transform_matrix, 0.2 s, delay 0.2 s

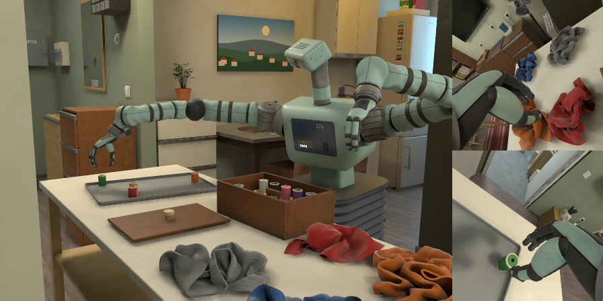R 667 -571 92, 0 1 -100, 87 -49 -1, 41, tips 12 12 105, 18 66 106, 3 66 105. L 521 386 262, 0 0 -100, -96 -28 0, 21, tips 12 -23 104, 18 -56 105, 3 -56 105. Base. Camera 1515 948 442, -69 -70 -17, -71 70 0
right matrix: 0.487 0.873 -0.004 0.667 0.873 -0.487 0.014 -0.571 0.010 -0.011 -1.000 0.092; gripper: 0.041; thumb: 0.012 0.012 0.105; index: 0.018 0.066 0.106; middle: 0.003 0.066 0.105
left matrix: 0.277 -0.961 0.003 0.521 -0.961 -0.277 -0.003 0.386 0.003 -0.002 -1.000 0.262; gripper: 0.021; thumb: 0.012 -0.023 0.104; index: 0.018 -0.056 0.105; middle: 0.003 -0.056 0.105
base: 0.000 0.000 0.000

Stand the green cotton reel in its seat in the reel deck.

right matrix: 0.502 0.865 0.001 0.671 0.865 -0.502 0.008 -0.581 0.007 -0.003 -1.000 0.069; thumb: 0.013 0.012 0.105
left matrix: 0.277 -0.961 0.003 0.520 -0.961 -0.277 -0.003 0.386 0.004 -0.002 -1.000 0.262; thumb: 0.013 -0.023 0.104
